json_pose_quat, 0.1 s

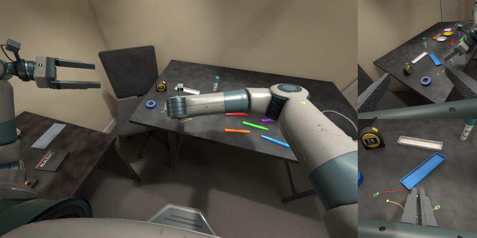R 631 89 47, 68 3 -73, -5 -99 -9, 5. L 554 447 264, 61 -70 -37, -78 -63 -9, 128. Camera 131 17 561, 64 12 -76, 18 -98 0
{"right": {"position": [0.631, 0.089, 0.047], "rotation": [0.031, -0.930, 0.040, -0.364], "gripper": 0.005}, "left": {"position": [0.554, 0.447, 0.264], "rotation": [0.209, 0.735, -0.379, 0.522], "gripper": 0.128}}

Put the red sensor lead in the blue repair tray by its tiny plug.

{"right": {"position": [0.632, 0.102, 0.089], "rotation": [0.049, -0.925, -0.022, -0.375]}, "left": {"rotation": [0.208, 0.735, -0.380, 0.522]}}
